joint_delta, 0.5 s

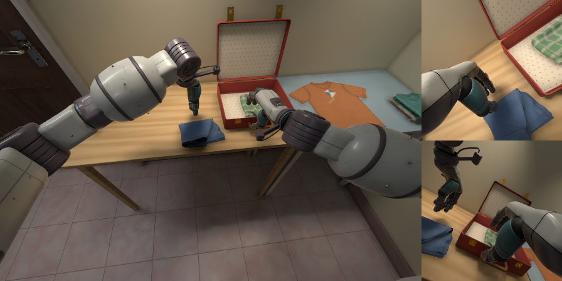R joints 52 62 -44 135 4 -61 72, 652 -214 136, 46 11 -88, 89 1 46, 71, tips 21 12 154, 30 104 155, 6 104 154. L joints 88 26 -65 98 45 -93 61, 749 2 92, -26 0 -97, -97 -1 26, 26, tips 22 -35 153, 29 -81 154, 6 -81 154. Torso joints 434. Base. Head -6 54. Camera 210 -8 598, 59 -6 -81, -10 -99 0

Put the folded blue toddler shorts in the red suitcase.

R388448485539237514573501t500500500i500500500m500500500 L495491499481496497514501t500501500i500500500m500501500 B500500500
